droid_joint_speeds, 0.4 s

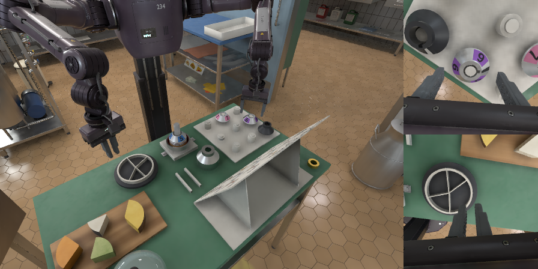R joints 114 45 -127 83 -71 18 104, 549 -322 1008, 1 0 -100, 39 -92 1, 13. L joints 102 51 -126 96 -63 5 87, 487 300 908, 0 0 -100, -72 -69 0, 84. Torso joints 787. Base. Camera 1103 -301 1505, -66 36 -67, 48 88 0

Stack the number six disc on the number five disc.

[0.00, 0.01, 0.00, 0.01, 0.00, 0.00, 0.00, 0.88, -0.19, -0.07, -0.01, -0.12, 0.15, -0.06, -0.01, 0.24, 0.000, 0.000, 0.000, 0.000]
